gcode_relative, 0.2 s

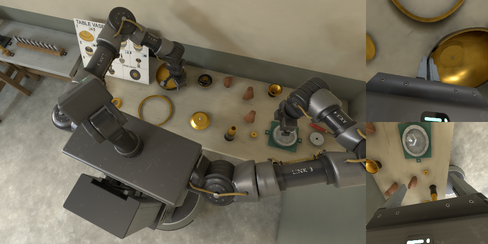R 417 -416 231, 0 0 -100, -95 -30 0, 110. L 502 99 64, 1 1 -100, 62 78 1, 4. Base. Camera -14 -215 1098, 30 19 -93, 41 -91 -5

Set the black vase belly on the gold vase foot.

T2 G91 G1 X0.0 Y0.0 Z8.8 A0.0 B0.0 C0.0 S0.5
